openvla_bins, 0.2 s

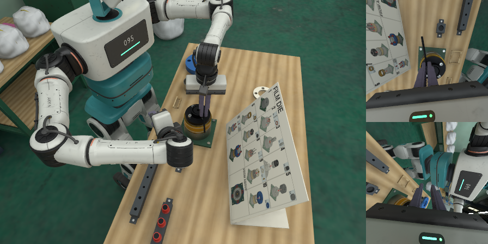R -97 -10 760, -35 -31 89, -23 -89 -40, 26. L 78 -36 860, 2 61 79, -100 -1 4, 5. Base. Camera 824, -3 -61 -79

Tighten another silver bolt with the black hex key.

128 128 128 128 128 128 51 128 127 126 127 99 90 0 128 128 128
